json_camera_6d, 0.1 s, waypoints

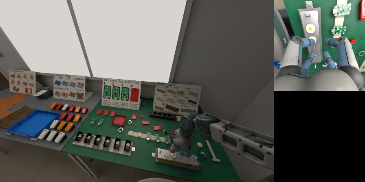R 250 353 569, 0 82 57, 86 -29 43, 45, tips 0 -32 158, 33 0 157, 0 32 157, -32 0 157. Base. Camera 711, 0 -82 -57
{"arm": {"position": [0.250, 0.353, 0.569], "rotation": [-0.517, -0.491, 0.702, 0.856, -0.292, 0.426], "gripper": 0.045, "thumb": [0.000, -0.032, 0.158], "index": [0.033, 0.000, 0.157], "middle": [0.000, 0.032, 0.157], "ring": [-0.032, 0.000, 0.157]}, "base": [0.000, 0.000, 0.000]}

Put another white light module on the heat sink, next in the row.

{"arm": {"position": [0.298, 0.330, 0.625], "rotation": [-0.374, -0.529, 0.762, 0.927, -0.209, 0.311], "gripper": 0.047, "thumb": [0.000, -0.032, 0.158], "index": [0.032, 0.000, 0.157], "middle": [0.000, 0.033, 0.158], "ring": [-0.033, 0.000, 0.158]}, "base": [0.000, 0.000, 0.001]}
